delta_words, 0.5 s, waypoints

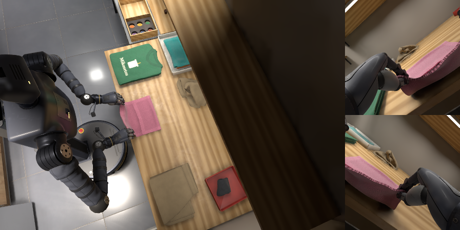R -176 1294 308, 51 81 29, 70 -58 41, 0, tips 16 42 124, 22 54 127, 5 51 126, -13 46 122, -27 49 110. L -247 1293 505, 57 81 9, -80 58 -14, 0, tips 16 -40 125, 22 -52 126, 8 -53 126, -12 -47 122, -28 -49 110. Base. Camera 2136, 7 95 32, 100 -7 0

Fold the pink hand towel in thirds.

R right 35 up 15 away 13 tipnear 9 ccw 1 tipleft 15 open 1t505541474i497472486m499487493l500500500 L right 34 up 14 away 13 tipnear 3 cw 1 tipleft 17t506455473i496527486m497514491r500500500l500499500 B500500500
